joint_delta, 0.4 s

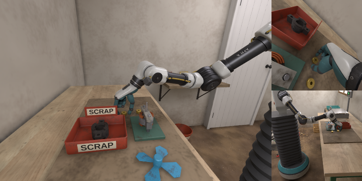R joints 23 36 76 24 -66 16, 531 -529 30, 0 0 -100, 92 -39 0, 23, tips 15 21 124, 15 73 125, 6 43 74, -10 40 67, -21 39 60. Torso joints 423. Base. Camera 759 -69 307, -51 -80 -31, -85 53 2

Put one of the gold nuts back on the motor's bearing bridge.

R500501499501499502477t500509499i500490499m500501500r500500499l500500499 B500500500
